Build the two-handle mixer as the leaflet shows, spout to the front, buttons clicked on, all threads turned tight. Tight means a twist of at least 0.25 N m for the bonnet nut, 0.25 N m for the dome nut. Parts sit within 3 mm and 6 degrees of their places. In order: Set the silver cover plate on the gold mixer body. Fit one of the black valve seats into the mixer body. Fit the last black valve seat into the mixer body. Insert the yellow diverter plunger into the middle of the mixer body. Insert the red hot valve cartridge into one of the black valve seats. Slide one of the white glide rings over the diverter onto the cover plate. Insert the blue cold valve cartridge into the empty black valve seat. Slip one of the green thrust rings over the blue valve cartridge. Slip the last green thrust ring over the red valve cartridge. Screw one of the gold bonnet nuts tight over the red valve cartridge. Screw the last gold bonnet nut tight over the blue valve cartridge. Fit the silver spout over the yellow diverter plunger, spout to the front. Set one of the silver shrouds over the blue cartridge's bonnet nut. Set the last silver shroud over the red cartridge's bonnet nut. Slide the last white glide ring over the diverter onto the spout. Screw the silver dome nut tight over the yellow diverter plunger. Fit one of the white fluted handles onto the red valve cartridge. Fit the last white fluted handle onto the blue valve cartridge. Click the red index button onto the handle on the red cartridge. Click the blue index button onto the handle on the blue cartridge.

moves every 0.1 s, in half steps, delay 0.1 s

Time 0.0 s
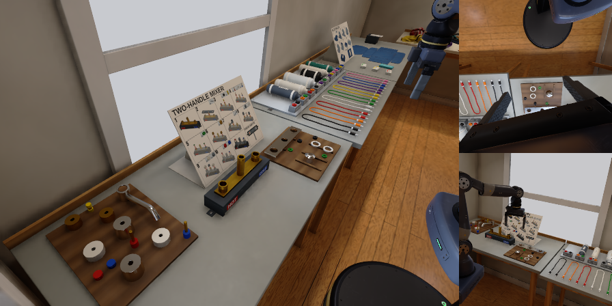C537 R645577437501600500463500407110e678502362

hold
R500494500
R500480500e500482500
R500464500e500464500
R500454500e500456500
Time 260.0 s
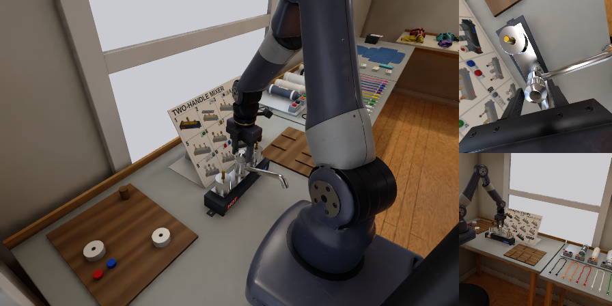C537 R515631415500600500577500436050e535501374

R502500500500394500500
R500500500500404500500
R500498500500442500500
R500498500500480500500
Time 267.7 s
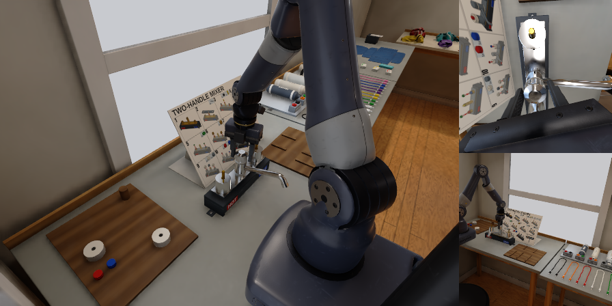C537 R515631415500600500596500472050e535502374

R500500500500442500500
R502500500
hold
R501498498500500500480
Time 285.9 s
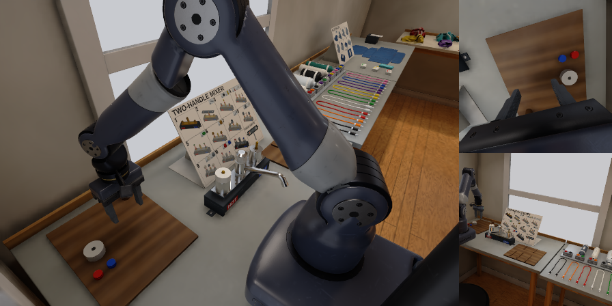C537 R436635357501600500441501419065e492515344

R425546454
R437546462
R454544472
R471536482
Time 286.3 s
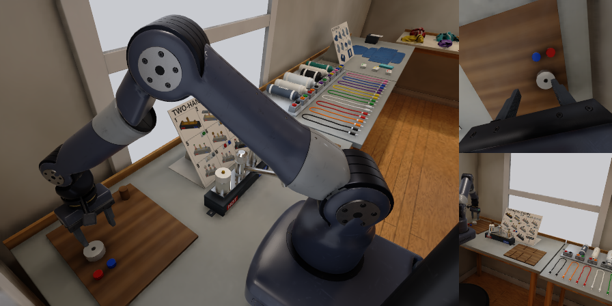C537 R419645348501600500441501419065e480529340

R486528491
R495514497
R502504500
hold
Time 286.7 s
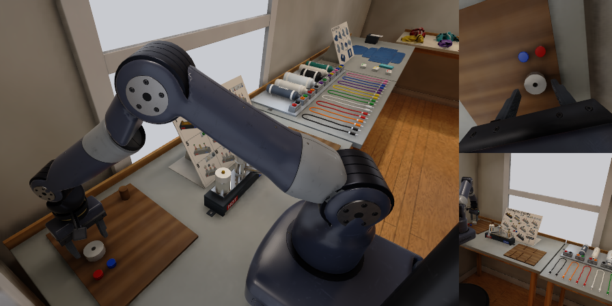C537 R415651345501600500441501419065e476536338

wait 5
R504498501
hold
hold
R502508501
R502520501
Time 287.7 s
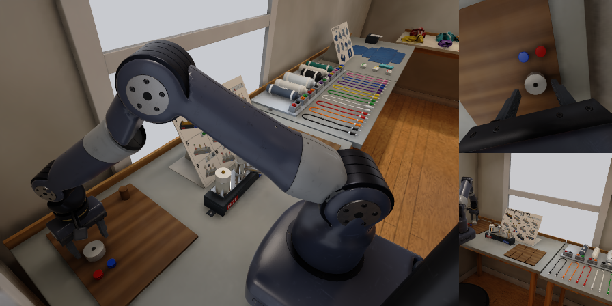C537 R415651345500600500441500419065e476535338

R502524500
R502524500
R502522500
R502516501
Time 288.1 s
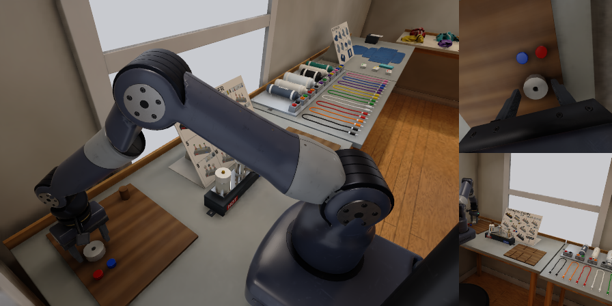C537 R415657345501600500441501419065e475539339

R502510501
R502506500
R502502500
hold
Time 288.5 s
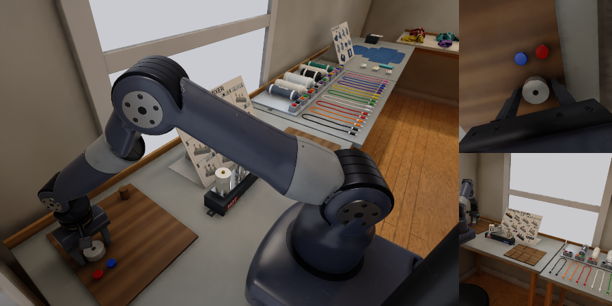C537 R415660345500600500441500419065e474541339

R502498501500500500474
hold
hold
hold
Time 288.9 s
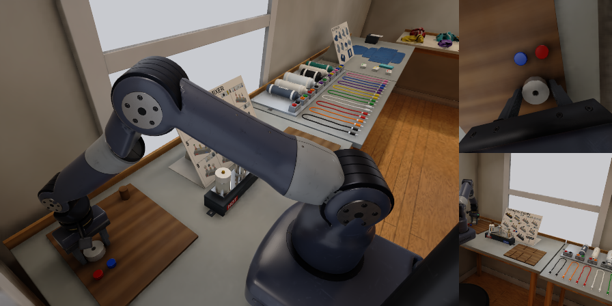C537 R415660345500600500441501419053e474541339

hold
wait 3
R502480500
R504462501
R517442512
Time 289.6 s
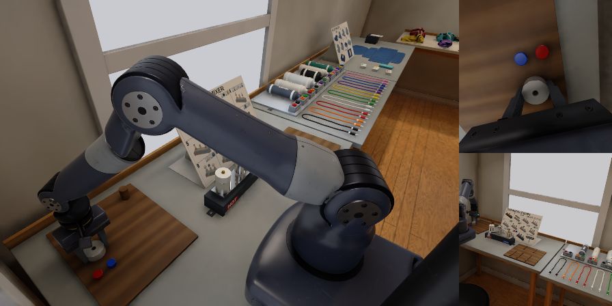C537 R415659345500600500441501419047e474540339

R533428525
R551428541
R566440552
R576448558
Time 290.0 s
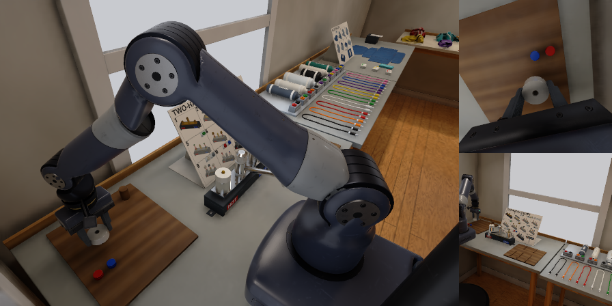C537 R421645350500600500441500419047e482528341

R578454559
R581460563
R581464563
R581466565
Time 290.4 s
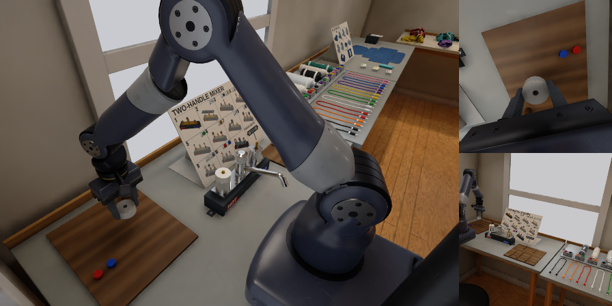C537 R438635363500600500441500419047e494515348

R581470565
R581472565
R581472563
R583474564
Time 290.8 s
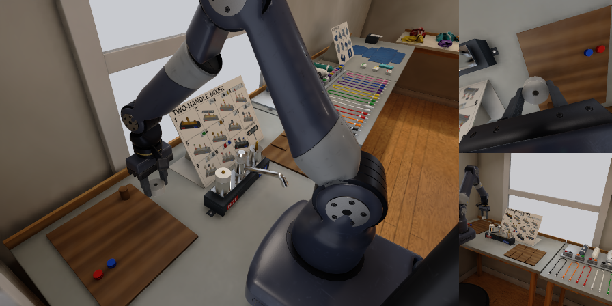C537 R456628377500600500441500419047e506506354

R583476564
R581478565
R584480566
R584482566
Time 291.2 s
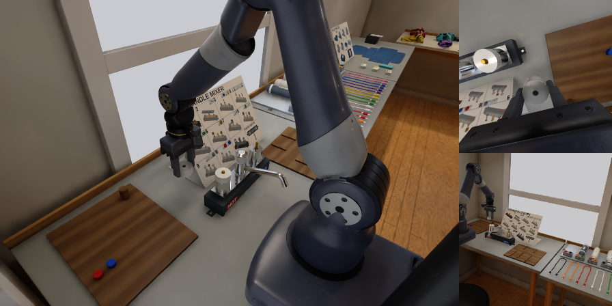C537 R474623391500600500441500419047e518501359

R583484564
R583486564
R584486566
R582488567
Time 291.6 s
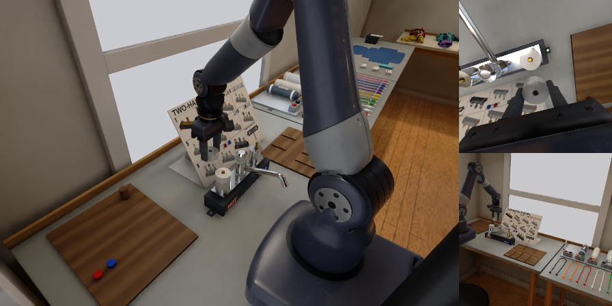C537 R492620406500600500441500419047e528498363

R582490567
R584494566
R584498566
R581504565
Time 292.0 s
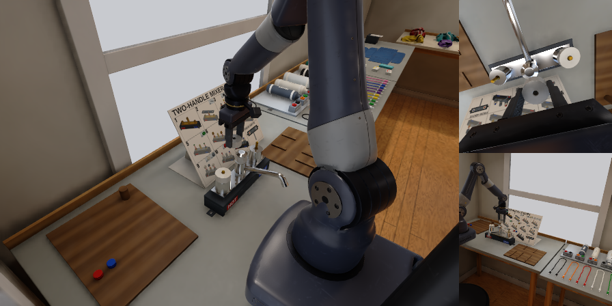C537 R510618420500600499441499419047e537498369

R577512562
R564522551
R545530534
R523530517
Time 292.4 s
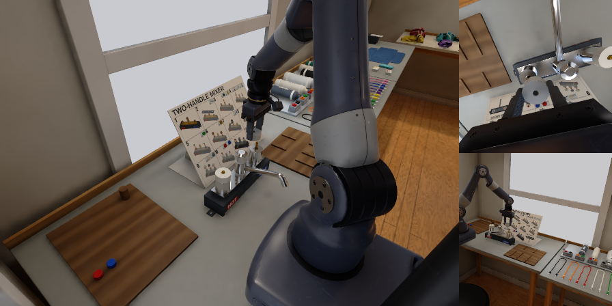C537 R527621433500600499441499419047e543501377

R508524506
R500512500
hold
hold
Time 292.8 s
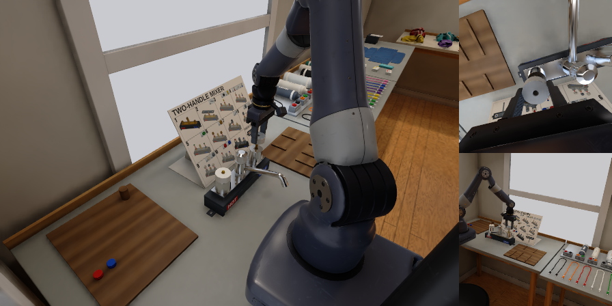C537 R530626436500600500441500419047e543504381

hold
hold
hold
R497500497
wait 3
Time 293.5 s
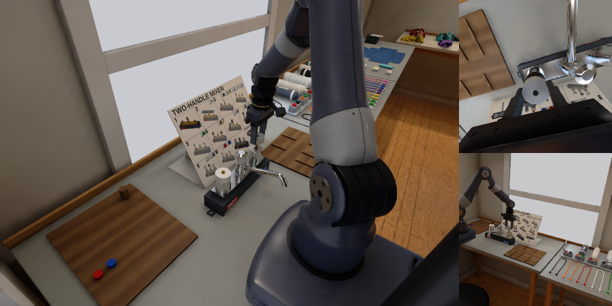C537 R529626435500600500441500419047e543504381

hold
R502502500
R502504500
R502504500
R500504498
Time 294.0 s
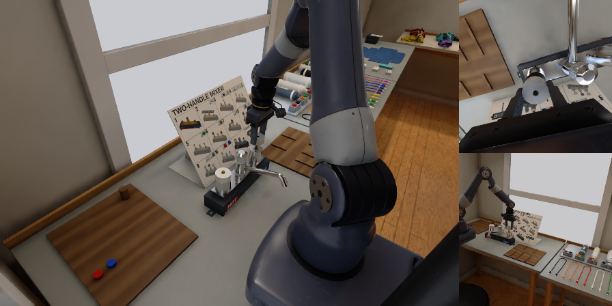C537 R529627435500600500441500419047e543504382

R500504498
R500504500
R502506500
R502506500
